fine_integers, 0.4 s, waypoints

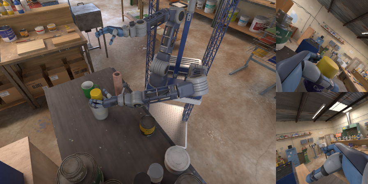R 442 -435 405, 86 -41 -30, -32 -90 29, 81, tips 13 -7 104, 18 87 105, 3 87 105, -10 87 102. L 654 -420 179, -35 -94 -3, -94 35 0, 81, tips 13 11 103, 17 -86 105, 3 -90 105, -10 -90 103. Camera 1144 -76 803, -67 -16 -73, -24 97 0
44201,-43527,40549,22328,-1438,15192,8060,1260,-732,10419,1773,8664,10508,332,8683,10526,-1050,8684,10223,65385,-42030,17931,9558,-13806,9351,8060,1282,1080,10316,1725,-8594,10523,324,-8992,10481,-1026,-9019,10251

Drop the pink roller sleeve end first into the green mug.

44375,-38267,30629,24790,-5178,12438,8060,1254,-789,10444,1776,8597,10528,329,8661,10529,-1056,8688,10218,65616,-30310,19774,10510,-15238,8686,8060,1291,1064,10339,1741,-8968,10371,334,-8950,10478,-1066,-9039,10236
